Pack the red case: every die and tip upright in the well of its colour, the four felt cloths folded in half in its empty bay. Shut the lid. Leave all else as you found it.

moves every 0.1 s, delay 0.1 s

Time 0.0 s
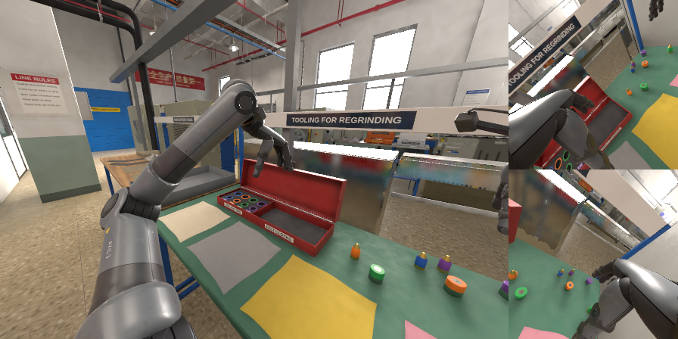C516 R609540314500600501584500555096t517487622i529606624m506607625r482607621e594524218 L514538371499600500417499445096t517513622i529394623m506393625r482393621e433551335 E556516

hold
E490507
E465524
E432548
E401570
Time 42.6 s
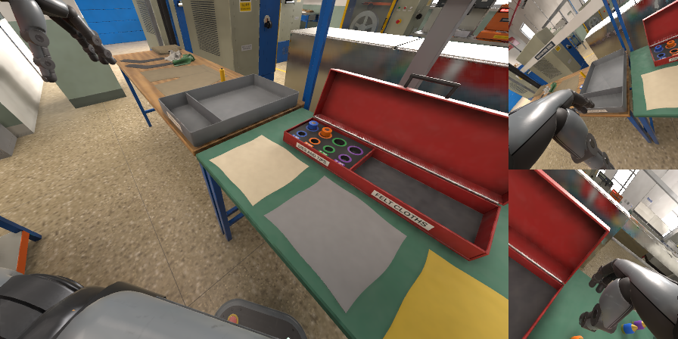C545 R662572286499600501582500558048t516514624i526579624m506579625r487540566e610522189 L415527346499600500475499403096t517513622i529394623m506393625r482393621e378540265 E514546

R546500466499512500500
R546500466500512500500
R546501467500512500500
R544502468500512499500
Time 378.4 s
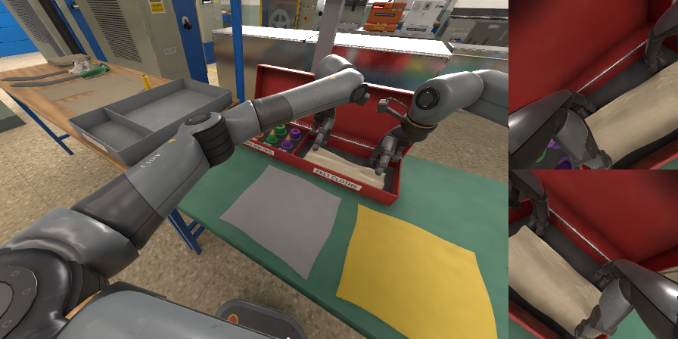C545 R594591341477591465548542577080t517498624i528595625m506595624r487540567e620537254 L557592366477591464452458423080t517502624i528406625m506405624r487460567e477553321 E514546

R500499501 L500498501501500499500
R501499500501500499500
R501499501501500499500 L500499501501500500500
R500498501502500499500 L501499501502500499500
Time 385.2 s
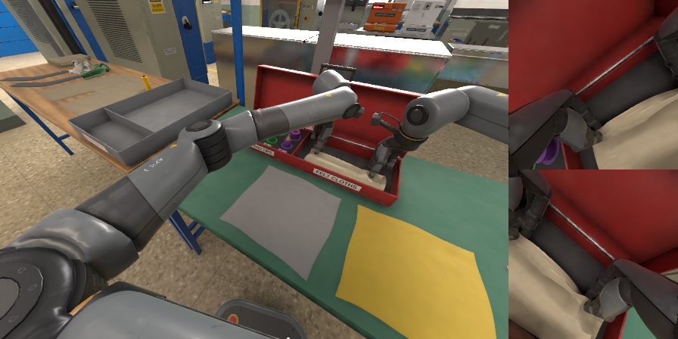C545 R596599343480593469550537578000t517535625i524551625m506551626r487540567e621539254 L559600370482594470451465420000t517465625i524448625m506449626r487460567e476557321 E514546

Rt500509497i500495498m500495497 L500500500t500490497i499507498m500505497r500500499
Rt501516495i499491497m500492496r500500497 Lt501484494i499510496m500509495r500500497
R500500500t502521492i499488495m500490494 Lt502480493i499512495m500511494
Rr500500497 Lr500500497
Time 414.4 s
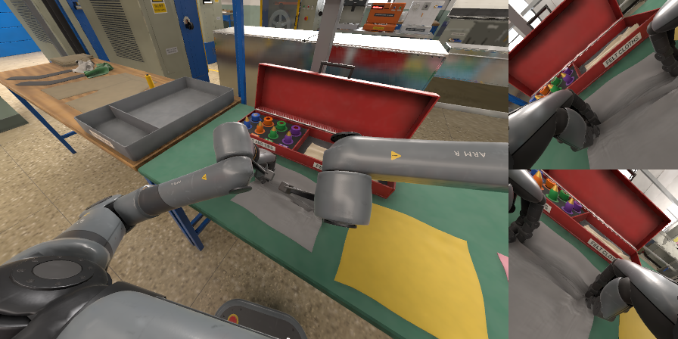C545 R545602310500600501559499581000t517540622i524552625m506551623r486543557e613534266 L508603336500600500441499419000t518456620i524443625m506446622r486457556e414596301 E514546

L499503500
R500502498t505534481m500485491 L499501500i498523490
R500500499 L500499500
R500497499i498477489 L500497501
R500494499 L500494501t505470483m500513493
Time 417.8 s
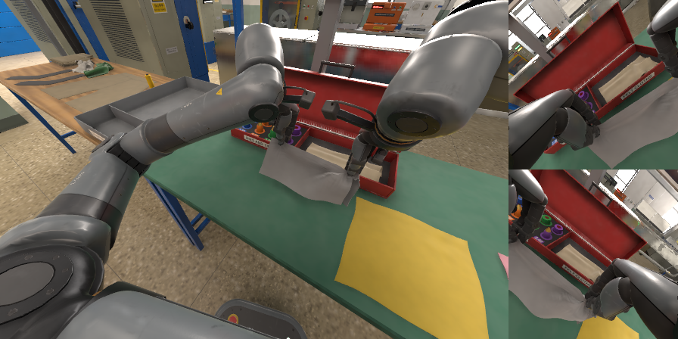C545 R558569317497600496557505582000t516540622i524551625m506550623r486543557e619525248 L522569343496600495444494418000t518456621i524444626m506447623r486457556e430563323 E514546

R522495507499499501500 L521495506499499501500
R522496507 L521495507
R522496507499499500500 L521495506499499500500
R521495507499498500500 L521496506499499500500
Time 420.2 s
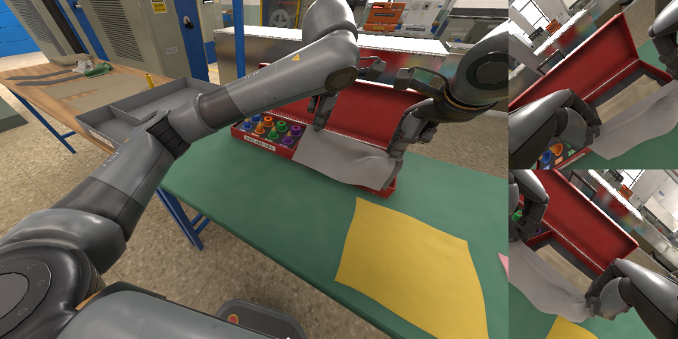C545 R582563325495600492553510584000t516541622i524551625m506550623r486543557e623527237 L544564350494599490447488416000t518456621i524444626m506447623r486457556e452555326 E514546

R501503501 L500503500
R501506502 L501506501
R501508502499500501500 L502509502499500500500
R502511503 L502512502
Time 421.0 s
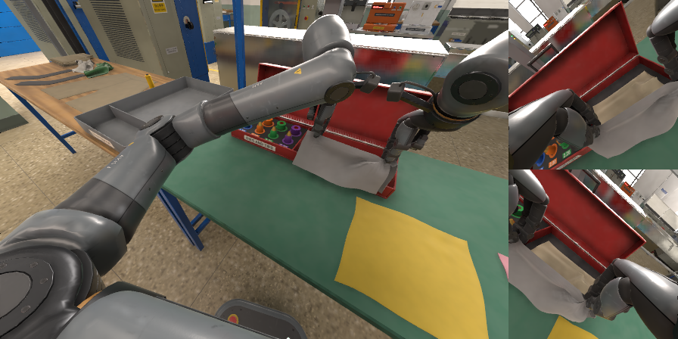C545 R584570328494599490553512584000t516541622i524551625m506550623r486543557e623529238 L546572352493599489448486416000t518456621i524444626m506447623r486457556e454558326 E514546

R508511512498500501500 L508511512498500501500i498524489
R508509513499500501500e499501507 L508509513t505469482
R508509513499500501500e498500508 L507508513499500501500i498525489
R508508513498500501500 L508508513498500501500
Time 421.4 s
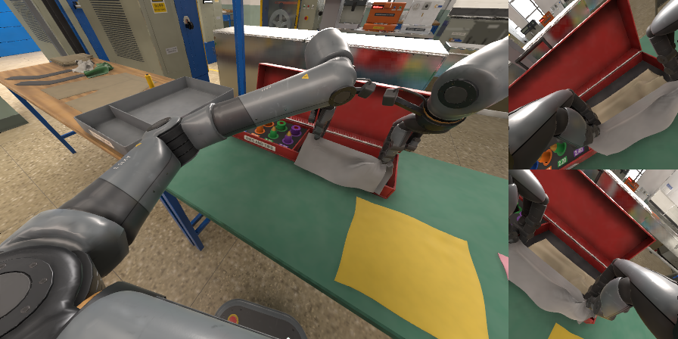C545 R587575333492599488553515583000t516541622i524551625m506550623r486543557e623530242 L549576357491599486448483416000t518455621i524443626m506446623r486457556e458558325 E514546

R508509513498500501500 L508509513498500501500
R508509513499500501500 L508510513498500501500
R508509513499500501500 L507510513
R508509513498500502500 L507509512498500501500
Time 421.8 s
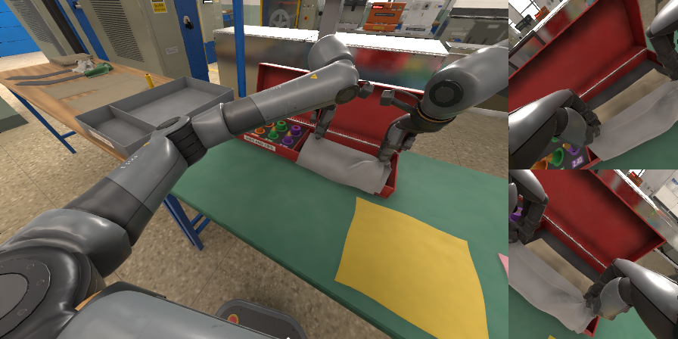C545 R590579339490598485553518583000t516541622i524551625m506550623r486543557e622532246 L553580362489598483448479417000t518455621i524444626m506447623r486457556e463558325 E514546

R508510513497500502500 L508509513498500501500
R508510513497500501500 L508510513498500502500
R508510512497500501500 L507511512497500502500
R508510512497500502500 L507510512497500502500
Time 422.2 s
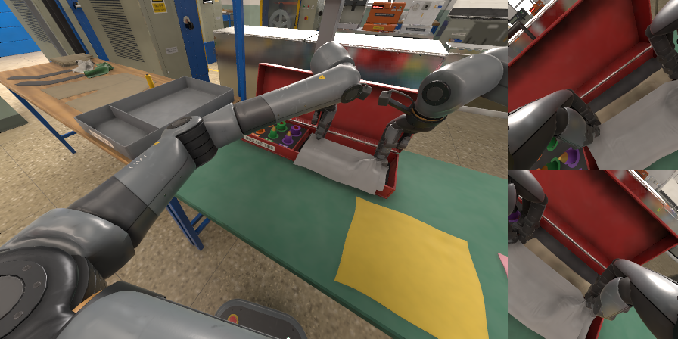C545 R594583344488597481552523582000t516541622i524551625m506550624r486543557e621535251 L556584368486597479449475418000t518455621i524444626m506447623r486457556e470556323 E514546

R508510513497500502500 L508510513497500502500
R508510513497500502500 L508509513497500502500
R507509511497500502500 L507508512497500501500i498525488
R506507509 L506506510498500501500
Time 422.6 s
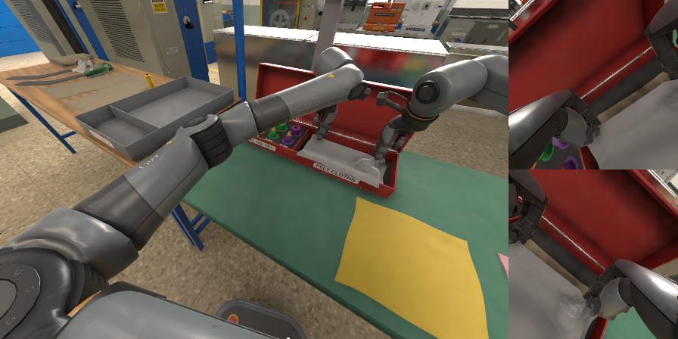C545 R597588350484596475551530581000t516541622i524551625m506550624r486543557e619537257 L560589374483595473449469420000t518455621i524444626m506447623r486457556e479554320 E514546

R505505508499500501500 L505504508
R504504506499500501500 L504502506500500501500
R502503504 L502502504
R501501502499500500500 L501502502499500500500
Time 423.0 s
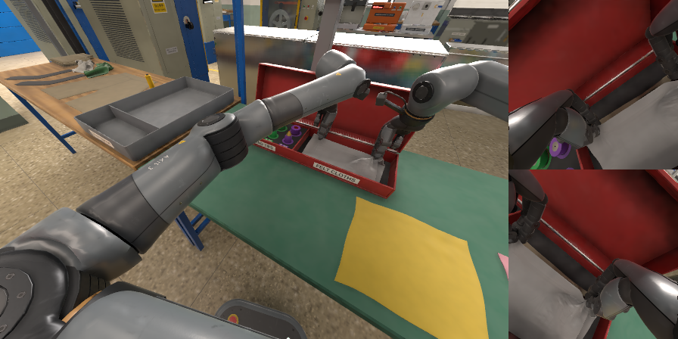C545 R599590353483595474550532580000t516541622i524551625m506550624r486543557e618539259 L561590376482594472450467420000t518455621i524444626m506447623r486457556e486551317 E514546

R501500501 L500501502
hold
hold
hold
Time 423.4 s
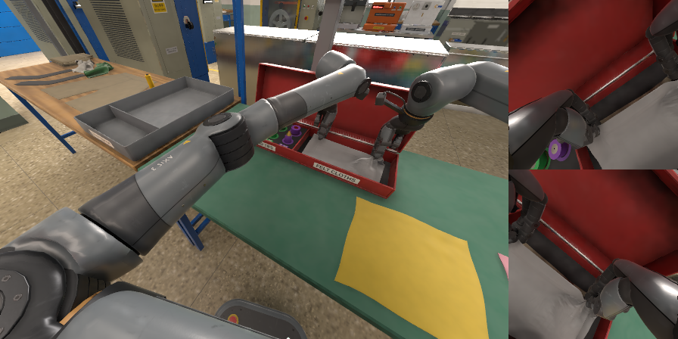C545 R599590353483595473550532580000t516541622i524551625m506550624r486543557e618539260 L562591377482594471450466420000t518455621i524444626m506447623r486457556e487551316 E514546

hold
R500501500t505530484i498482491m500488492r500500501 L500501501t504474486i498521491m500511494r500500501
R501503501t502506497i500502500m500507499r500498504 L501503501t501497498i500501498m500494500r500502504
R501503502t501476502i503527501m500526501r500497507 L502503501t499526503i502482500m500479502r500500507
R501503502t501465502i503532500m500530502r500499506 L501502502t499537502i503473499m500473502r500502508
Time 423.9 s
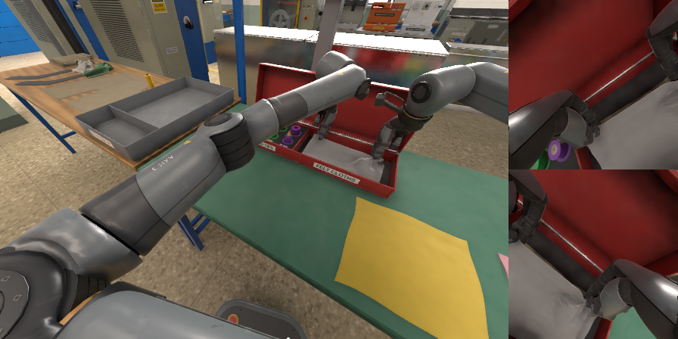C545 R600591354483595473551532580002t517540622i524558626m506559623r487541560e618539260 L562592377482594471450466420001t518458621i525440625m506440623r487458560e488551315 E514546

Rt500464501i502526499m500526501r500500506 Lt499539502i503474499m500475501r500501507
R500500500t500482500i501515498m500515500r500500504 Lt500520500i502484499m500484500
R500498499 Li501494499
R500497499 L500498499m500497500
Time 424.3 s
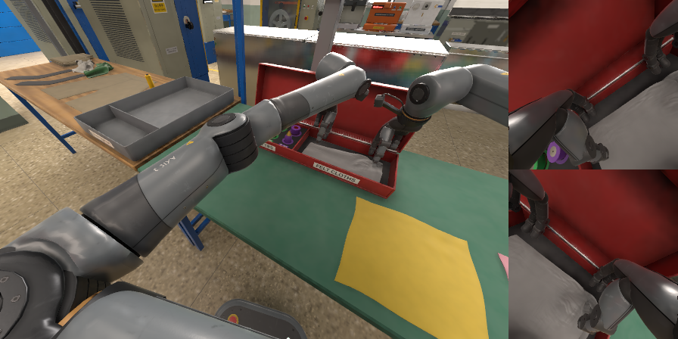C545 R600591354483595473551532580062t517507624i527585625m506585625r487540566e618539261 L562592378482594471450466420063t517493624i527414625m506414625r487459567e489550315 E514546

R499496499501500500500 L499496499501500500500t500499500
R499495499502500499500 L499494499502500499500
R498493498 L498493498502500499500
R498491498502500499500 L498491497502500499500
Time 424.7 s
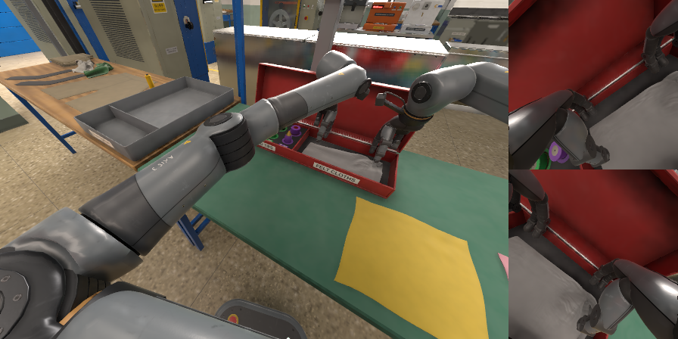C545 R600589353484595475551530581063t517507624i527586625m506586625r487540567e618538259 L562590377483595474450468420062t517493624i527414624m506414625r487459567e486551317 E514546

R498489497502500499500 L498490497502500499500
R498488495502500499500 L498489496502500498500
R497487494502500499500 L497488495
R496487494502500498500 L496487494502500499500e486497506
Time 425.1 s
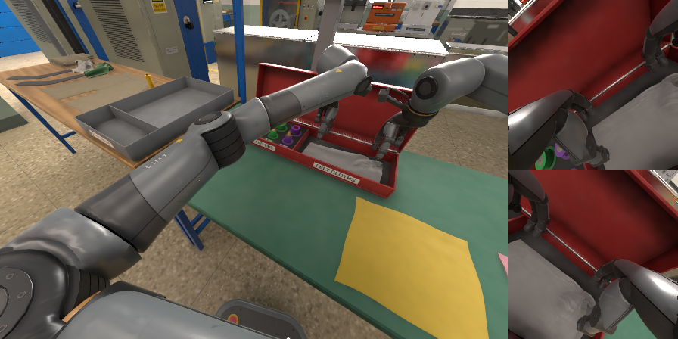C545 R599585352485596477551527581063t517507624i527586625m506586625r487540567e619536257 L561586376485596476449472419062t517493624i527414624m506414625r487459567e481552319 E514546

R495488494502500498500 L496487494502500499500
R495489493 L496488493502500499500
R497490493 L496490493
R497493495500500500500 L496493495
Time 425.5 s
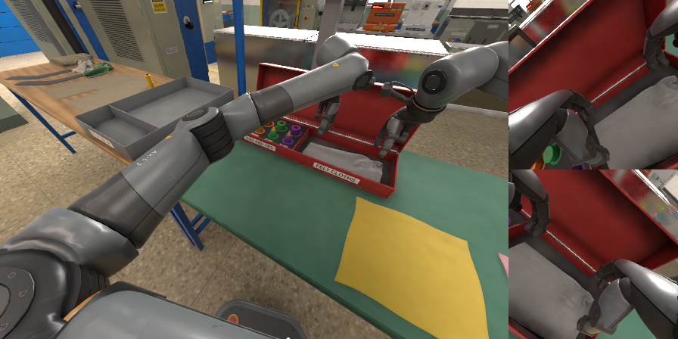C545 R597579349487597480552524582063t517507624i527586625m506586625r487540567e620534254 L559580373486597479449475418062t517493624i527414624m506414625r487459567e475551322 E514546

R498497497 L498497497
R499499499
hold
hold
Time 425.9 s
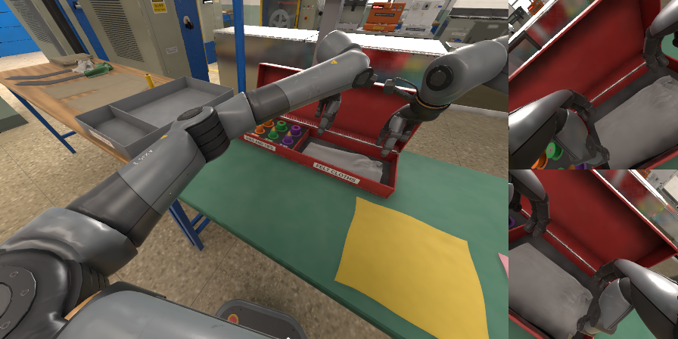C545 R596579348487597480552524582063t517507624i527586625m506586625r487540567e620534254 L559579372486597479449475418062t517493624i527414624m506414625r487459567e474551322 E514546

B500500495
B500500482
B500500463
R503500499 L502499499 B500500446
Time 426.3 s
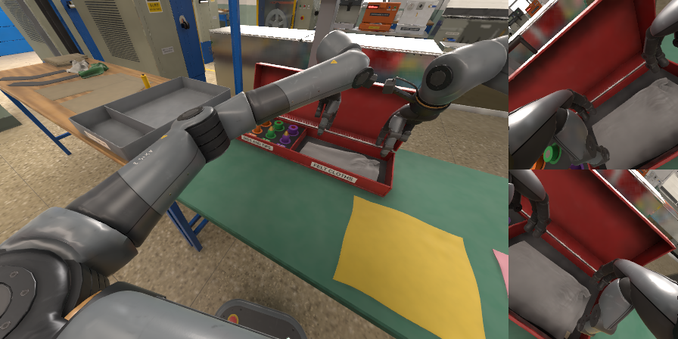C546 R597578348487597480552524582063t517507624i527586625m506586625r487540567e621534254 L559579372486597479449475418062t517493624i527414624m506414625r487459567e475551321 E514546

R504500498 L504499498 B500500437
R502500498501501500500 B500500436
B500500442
R498499500500500500500 B500500454
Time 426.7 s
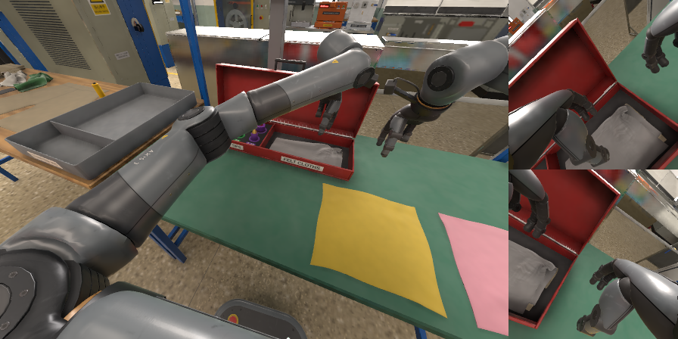C545 R597579348487597481553523582063t517507624i527586625m506586625r487540567e620534253 L559579372486597479449475418062t517493624i527414624m506414625r487459567e475551322 E514546

B500500472
R498500501 L498500501 B500500490
R497500502 L497500501
hold
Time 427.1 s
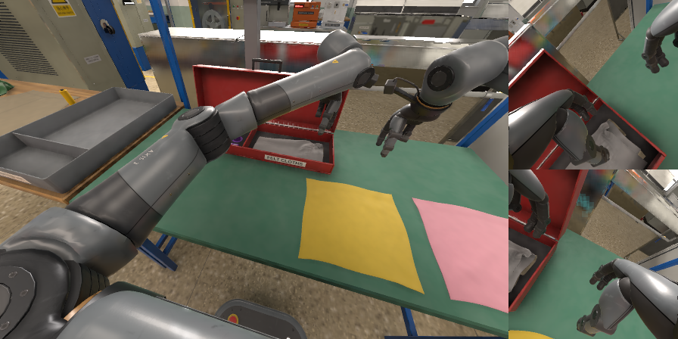C545 R596579348487597480552524582063t517507624i527586625m506586625r487540567e620534254 L559579372486597479449475418062t517493624i527414624m506414625r487459567e475551322 E514546

hold
hold
L500500500
hold
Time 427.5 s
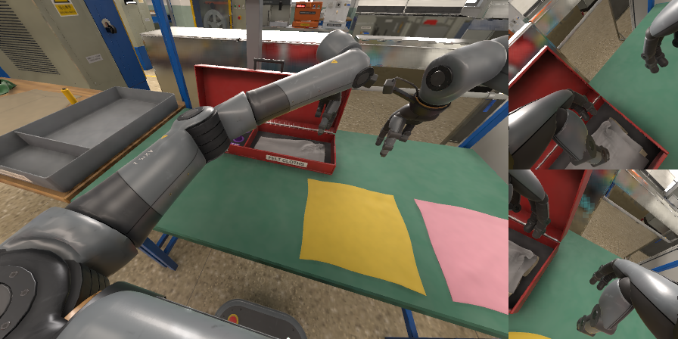C545 R596579348487597480552524582063t517507624i527586625m506586625r487540567e620534254 L559579372486597479449475418062t517493624i527414624m506414625r487459567e474551322 E514546

hold
hold
hold
R499500496501499500500 L499500496
R499500492501498499500 L498500491501499499500
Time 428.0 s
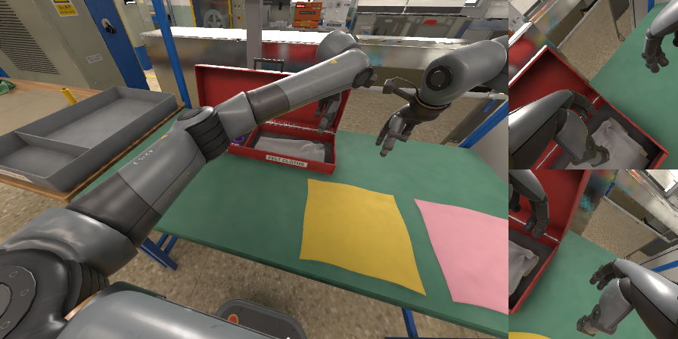C545 R596579348487597480552524582063t517507624i527586625m506586625r487540567e620534253 L559579372486597479449475418062t517493624i527414624m506414625r487459567e474551322 E514546

R498501486502497499500 L496500484502497499500
R497501481503496498500 L495499477503496499500
R496501475505494498500 L493500470504495499500
R496502470506493498500 L492500464504495498500
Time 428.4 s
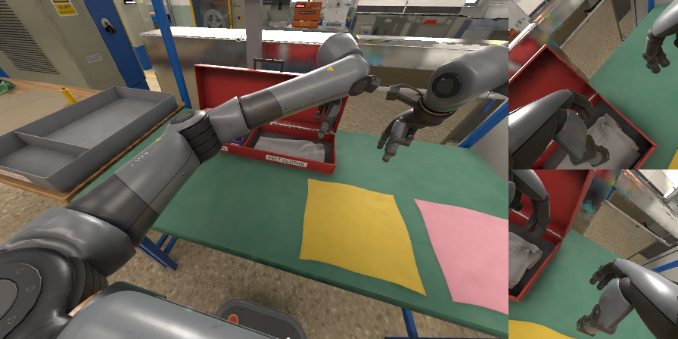C545 R595579342490598484548519585063t517507624i527586625m506586625r487540567e623533244 L557579364489598482452479415062t517492624i527414624m506414625r487459567e467556324 E514546

R496503467506493497500 L492500461504494498500
R495504467505493497500 L492500460504494498500
R495507467504494498500 L491503459504494498500e486509501
R494509468503495499500 L491505460504494498500
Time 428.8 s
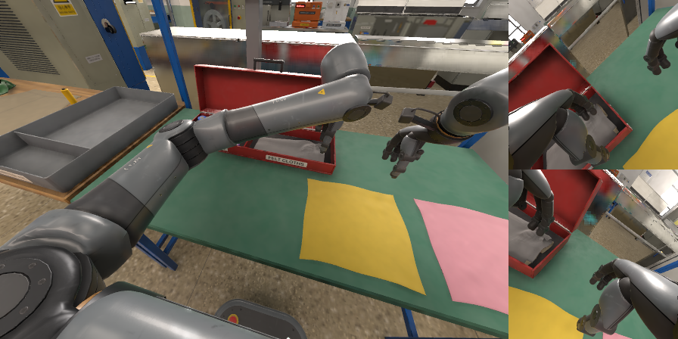C545 R594581328496600491540509591063t517507624i527586625m506586625r487540567e625531227 L554580348494599488459487410062t517492624i527414624m506414625r487459567e459561325 E514546

R494510469503496499500 L491508461504495499500e492506500
R495512470502496499500 L493511461503496500500e493497501
R496513470502497499500 L493514462503496500500e490485503
R495513470502497500500 L493516463502496499500e491480503
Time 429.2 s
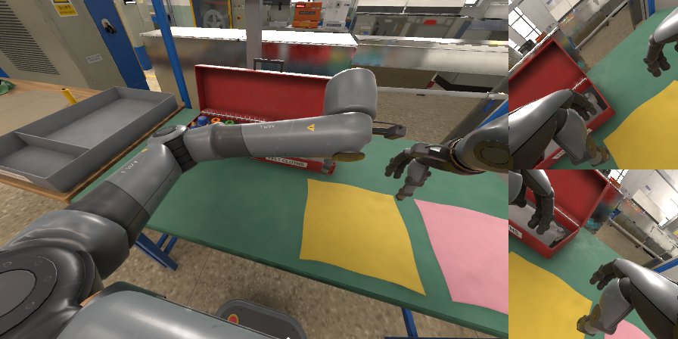C545 R591586315498600496534505594063t517507624i527586625m506586625r487540567e623529213 L550584331497600494465493406062t517492624i527414624m506414625r487459567e455560326 E514546

R495513469502497500500 L493517464502497499500e494479502
R495512470502497500500 L494517465502497500500e501479501
R496511474501498500500 L494515469502497500500e503481501
R497510479501498500500 L495512475502497500500e505484500
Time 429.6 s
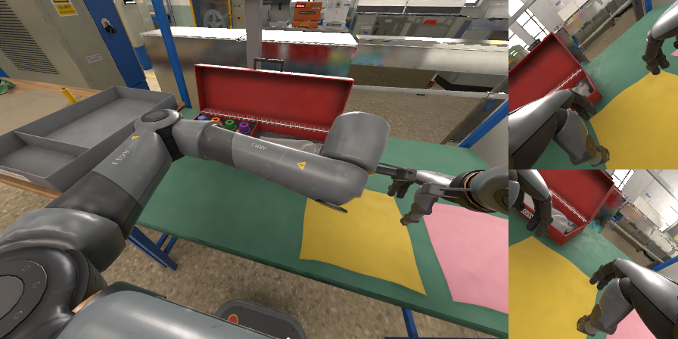C545 R589592301499600499530501595063t517507624i527586625m506586625r487540567e617526198 L546592315499600498471498404062t517492624i527414624m506414625r487459567e454551326 E514546

R497507485 L496509482e503492501
R497505490501499500500 L497506488500499500500
R498503495 L499503493
R500501497 L500502496
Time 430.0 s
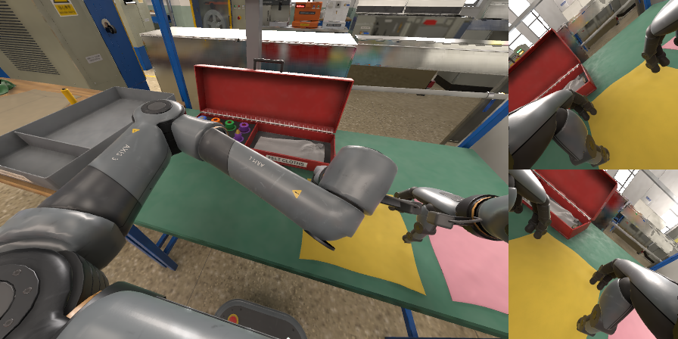C545 R588594297500600501528499596063t517507624i527586625m506586625r487540567e614525192 L545594309499600499473499404062t517492624i527414624m506414625r487459567e456550326 E514546

L500501498500500500500
hold
R500500500
hold
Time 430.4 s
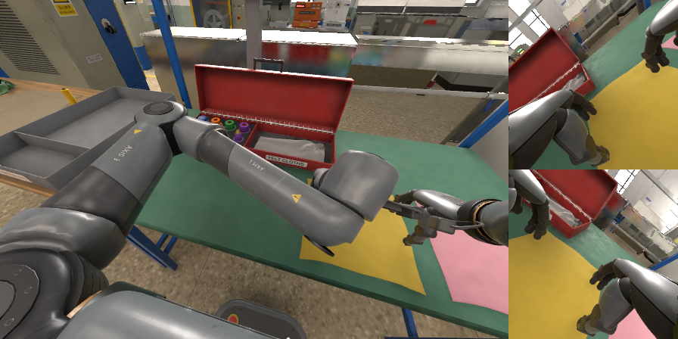C545 R588594296499600501528499596063t517507624i527586625m506586625r487540567e613525192 L545595309499600499473499404062t517492624i527414624m506414625r487459567e456550326 E514546

hold
R500502500 L500502500
R500504500 L500505500
R500507500 L500508500
R500510500 L499510500
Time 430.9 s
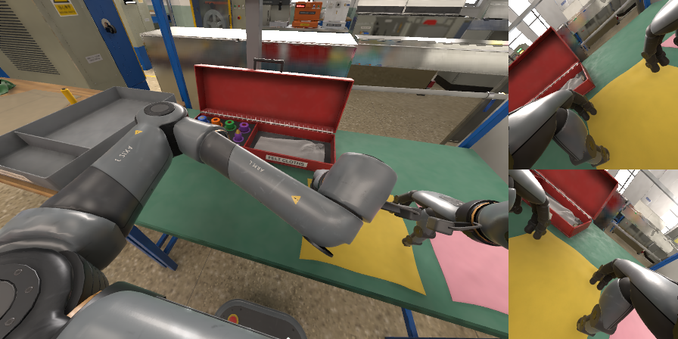C545 R588596296499600501528499596063t517507624i527586625m506586625r487540567e614525193 L545597309499600499473499404062t517492624i527414624m506414625r487459567e456551326 E514546

R500512500 L499512501
R499511500 L499512501
R500509500 L500510500
R500506500 L500507500
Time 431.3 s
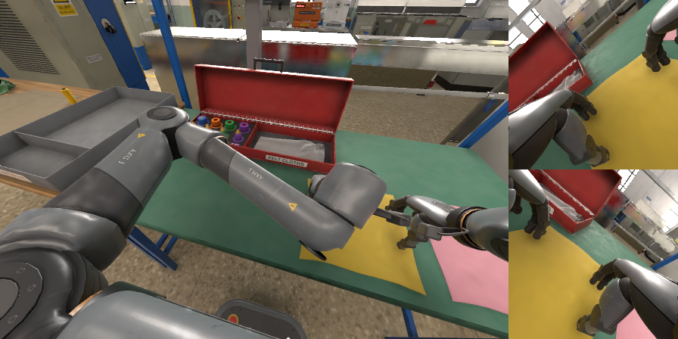C545 R588601296499600501528500596063t517507624i527586625m506586625r487540567e615525195 L545601309499600499473499404062t517492624i527414624m506414625r487459567e456553326 E514546

R500504500 L500504500
L500502500
hold
hold
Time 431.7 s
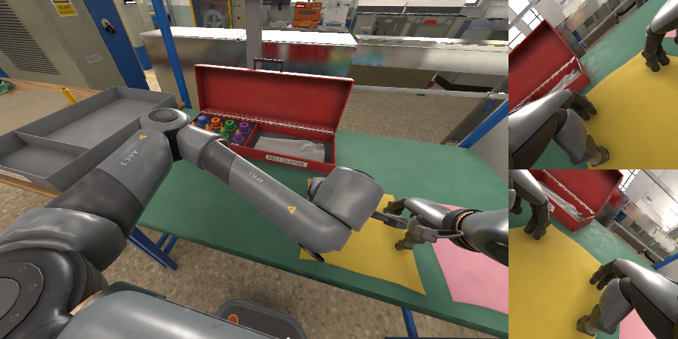C545 R588602296499600501528499596063t517507624i527586625m506586625r487540567e615525195 L545603309499600499473499404062t517492624i527414624m506414625r487459567e456554326 E514546

hold
R500501500 L500502500
R500503500 L499503500
R500503500 L499504500
R500504499 L500504500
Ri500499500m500499500 L500504500m500501500
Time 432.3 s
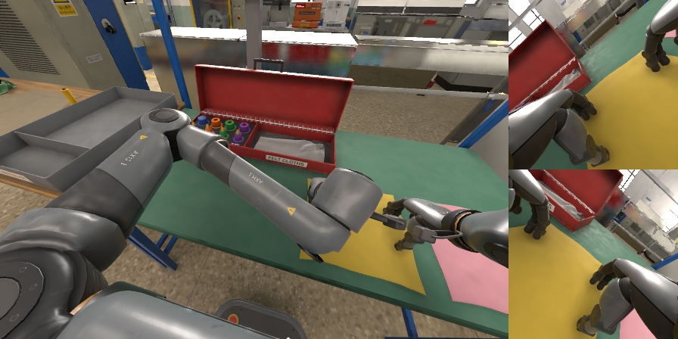C545 R588602297500600501528499596063t517507624i527586625m506586624r487540567e615525196 L545603309499600500472500404062t517492624i527414624m506414624r487459567e456554326 E514546

Rt500504500i500497500m500497500r500500499
Rt500508500i500495500m500495500r500500497
hold
Rr500500497 L500504500m500501501
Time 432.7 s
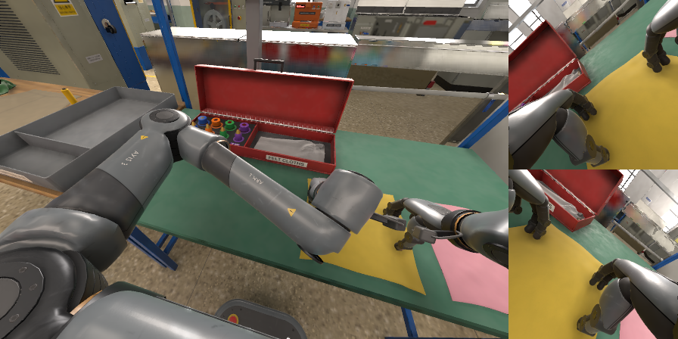C545 R588602296500600501528499596060t517508624i527582625m506586624r487540564e616525196 L545603309499600500473500404062t517493624i527414624m506414624r487459567e456554326 E514546

R500503500t500506500r500500497
Rt500504500m500496500r500500497 Li500500501
Rt500503500r500501498
Rt500502500i500501500 Lm500501501
